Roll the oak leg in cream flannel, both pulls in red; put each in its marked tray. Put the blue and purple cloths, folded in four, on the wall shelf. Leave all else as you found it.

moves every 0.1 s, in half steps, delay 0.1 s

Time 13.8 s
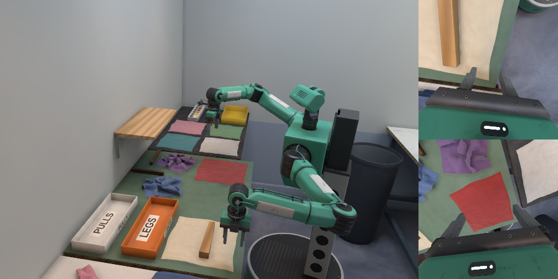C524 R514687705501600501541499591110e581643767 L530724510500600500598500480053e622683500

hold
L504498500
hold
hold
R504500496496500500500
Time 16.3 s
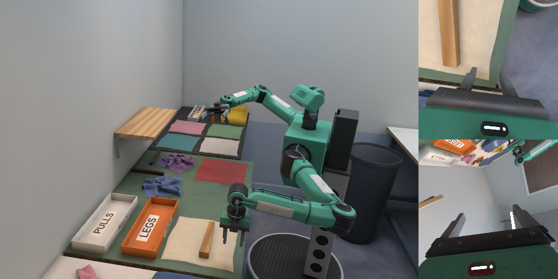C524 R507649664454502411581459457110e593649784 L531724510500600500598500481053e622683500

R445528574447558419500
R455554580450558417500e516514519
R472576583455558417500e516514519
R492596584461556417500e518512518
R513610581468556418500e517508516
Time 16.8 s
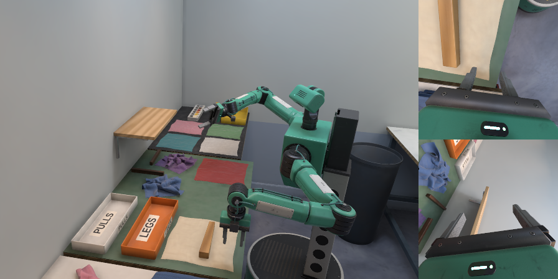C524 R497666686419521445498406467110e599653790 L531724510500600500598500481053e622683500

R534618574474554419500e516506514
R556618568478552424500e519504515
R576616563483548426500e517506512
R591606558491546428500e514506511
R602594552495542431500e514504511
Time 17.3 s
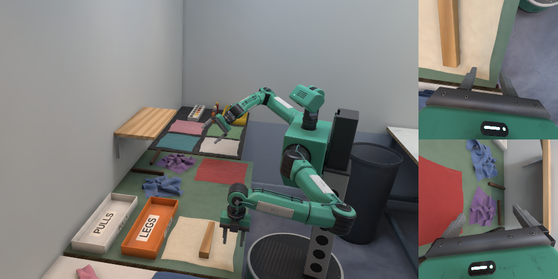C524 R516701706437574478423437507110e604656794 L531724510500600500598500481053e622683500

R607582545499538436500e512504510
R609566540502534441500e511504508
R606552535505528446500e510504506
R600540531506524453500e509502505
R587528526507520461500e506502504
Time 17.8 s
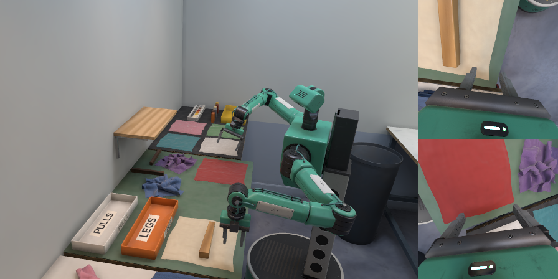C524 R542716715474596492407478530110e608657797 L531724510500600500598500481053e622683500

R578518522507516465500e504504503
R564512517507512470500e501504502
R549506514506508477500e501502502
R537504511504506485500
R523500506503504492500
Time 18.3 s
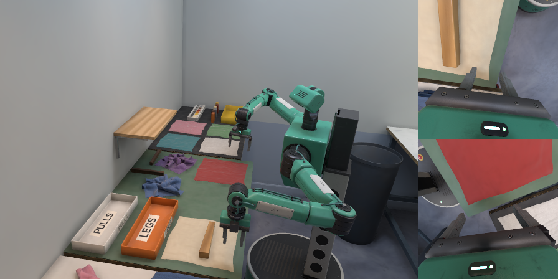C524 R558719720499600499408499540110e610658798 L531724510500600500598500481053e622683500

hold
hold
hold
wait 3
R503498501
R505498502
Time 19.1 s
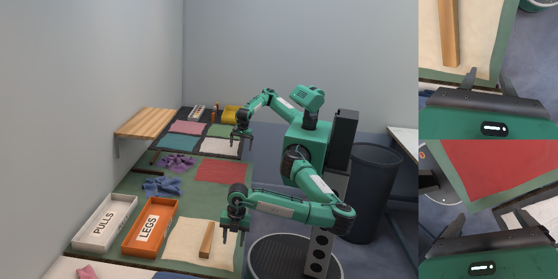C524 R559719720500600500409500541110e610658798 L531724510500600500598500481053e622683500

hold
R503498501
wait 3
L502498504
B500501500
L502498504
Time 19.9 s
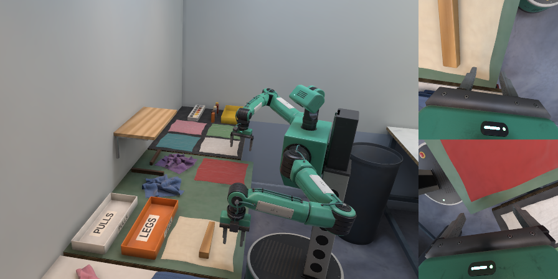C524 R560719720500600500409500541110e610658798 L531724511500600500598500481053e622683500

L502498504 B499502501
L502496508 B499502501
L502496508 B499503500
L502498508 B499503500
L503498510 B499504501
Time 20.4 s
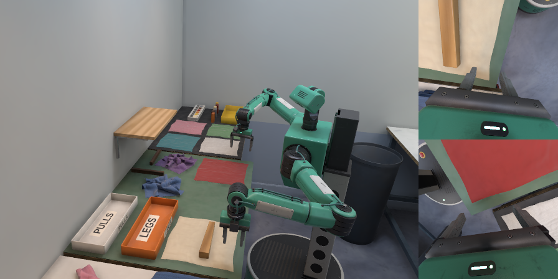C524 R559719718500600500409500541110e609658797 L530724511500600500598500481053e622683498

L503498510 B499504502
L501498511 B499505501
L502498513 B499505501
L501498515 B499505501
L502498517 B498506502
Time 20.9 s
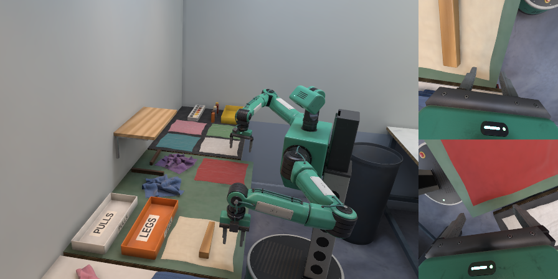C524 R558719715500600500408500540110e608658794 L530724510500600500598500481053e621682495

L502498517500502500500 B498506502
L503498514 B498507501
L503498519 B498507501
L502496521 B498508502
L501498520 B498508502
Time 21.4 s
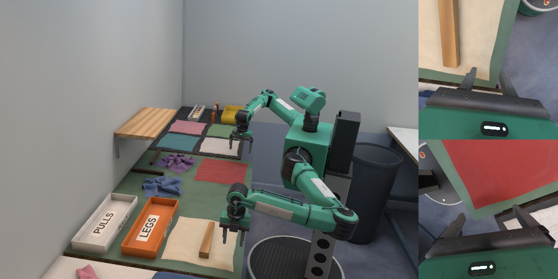C524 R557719710500600500408500539110e607658790 L531724511500600500598500481053e621682491

L499498521 B498508502
L500498522500502500500 B498508502
L503498523 B497509502
L501498524e488506499 B497510502
L501498524 B497510503
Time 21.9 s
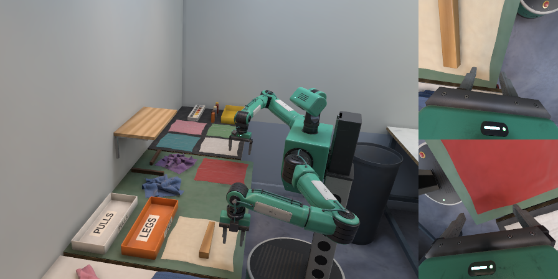C524 R556719705500600500408500539110e605657784 L531724511500600500598500481053e619682485

L500498527 B497510503
L501496529500502500500 B497511502
L501496529 B497511502
L501498529 B497512503
L501498529 B497512503
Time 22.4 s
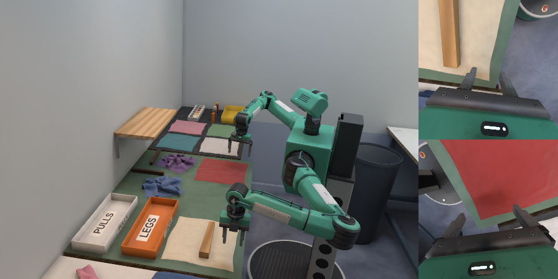C524 R555719698500600500407500538110e602657778 L531724511500600500598500481053e617682478

L502498530501502502500 B497512503
L500498531e486506498 B497512503
L501498533e481506498 B497513503
L499498534 B496513503
L501498533500502500500 B496513503
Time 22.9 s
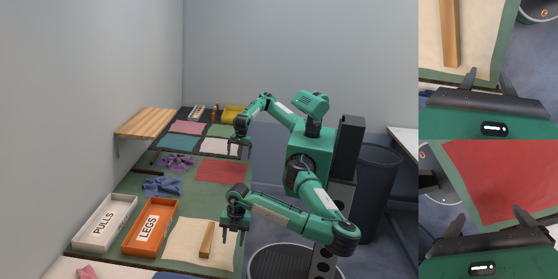C524 R553719690500600500407500537110e600658770 L530724511500600500598500481053e613682471

L502498535 B496514503
L500498536500502500500 B497514503
L500498536 B496514503
L500498536 B496514504
L500498536500502500500 B496515504
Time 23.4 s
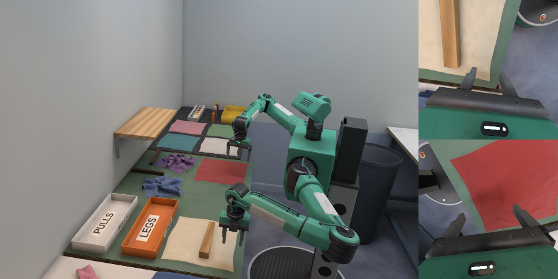C524 R551719680500600500406500535110e597658762 L531724511500600500598500481053e608681462

L501498538e470504499 B496515504
L501498538 B496515503
L501496538 B496515503
L500496540502502499500 B496515504
L500498540 B496515504
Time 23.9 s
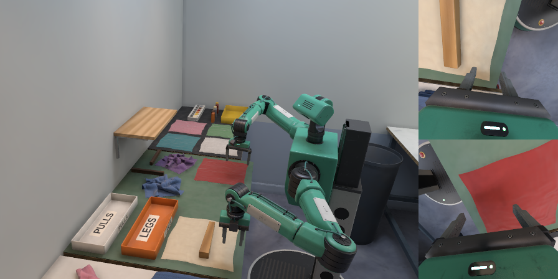C524 R550719671500600500406500534110e594658752 L530724511500600500598500481053e601681452

L502498539501502502500 B496516504
L500498540 B495516504
L500498540500502500500 B495516504
L500498540 B496516503
L501498542500502500500 B496517503
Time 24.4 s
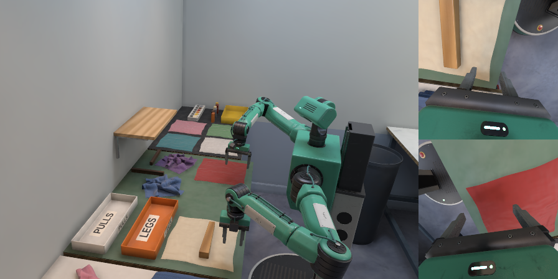C524 R548719660500600500406500533110e591658742 L530724511500600500598500481053e593680443

L499498543 B496517504
L500498540500502500500 B495516504
L501498542 B495516504
L502498541 B495517504
L501498542501502502500 B496517504
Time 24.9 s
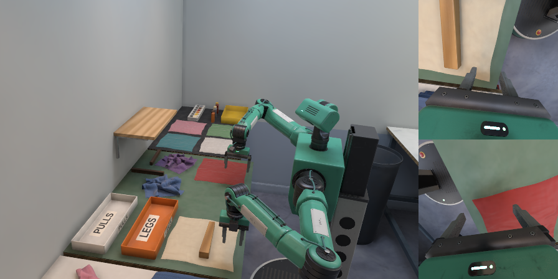C524 R547719649500600500405500531110e589658732 L531724511500600500598500481053e582680435

L499498543 B496517504
L499498543500502500500 B495517504
L501498542 B495516504
L502498541502502499500 B496516504
L501498542 B496517504
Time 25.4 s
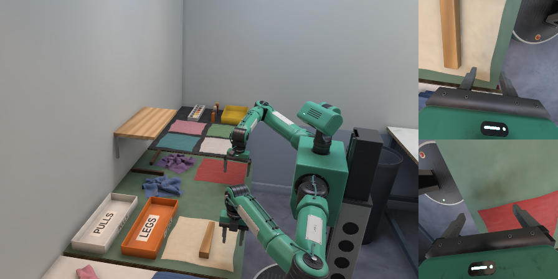C524 R545719637500600500405500530110e586657721 L530724511500600500598500481053e571680428

L499498543500502500500 B495517504
L501498542 B495517504
L501498542500502500500e450496525 B495517504
L501498542e452492526 B496517504
L501498542500502500500e452494526 B496517504
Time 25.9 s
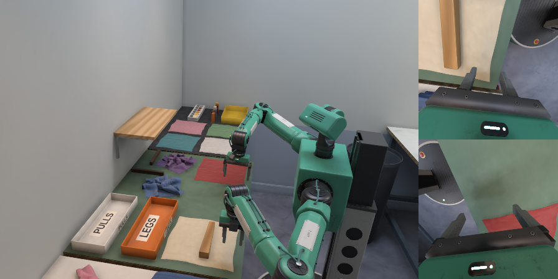C524 R544719626500600500404500528110e583657711 L530724511500600500598500481053e558679423

L498498541 B495516504
L499496543 B495516504
L502496541501502502500 B496516504
L502498539 B496516504
L499500538502502499500 B495516504
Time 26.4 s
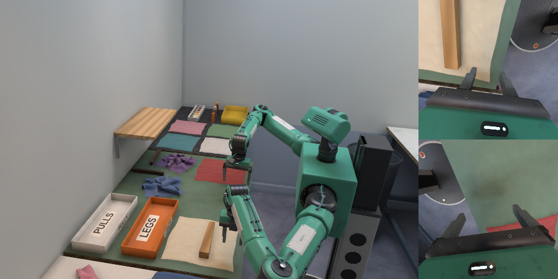C524 R543719616500600500404500527110e581657701 L530724511500600500598500481053e548678421

L500498540 B495516504
L502498539500502500500 B496516503
L502498539 B496515503
L500498540500502500500 B496515504
L501498538e466492530 B496515504
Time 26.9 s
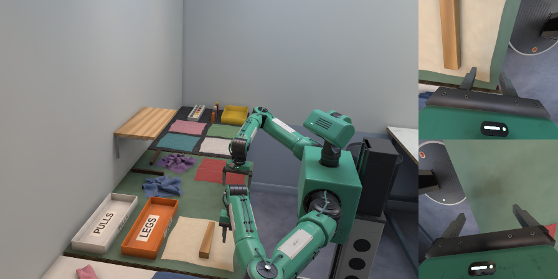C524 R542719606500600500403500526110e579657691 L530724511500600500598500480053e538678420

L501498538 B496515503
L501498538500502500500 B496515503
L500498536 B496515504
L500498536 B496514504
L502498535501502502500 B496514503
